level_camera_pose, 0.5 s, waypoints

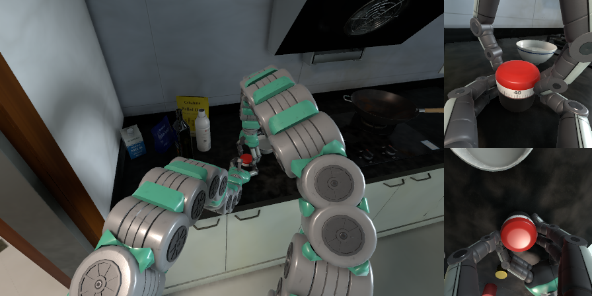R 111 693 733, -1 100 -1, 64 0 -77, 54, tips 0 -36 145, 12 35 146, -12 36 147. L 110 726 727, 37 28 89, 92 0 -38, 55, tips 0 35 145, 12 -37 147, -12 -37 146. Camera 750, 0 65 76, 100 0 0
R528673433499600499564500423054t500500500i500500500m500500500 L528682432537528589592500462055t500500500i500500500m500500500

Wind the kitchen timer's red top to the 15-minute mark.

R528673433499600500556500417039t500517497i500487498m500486498 L528682432536528589593500462040t500483496i500514497m500514498
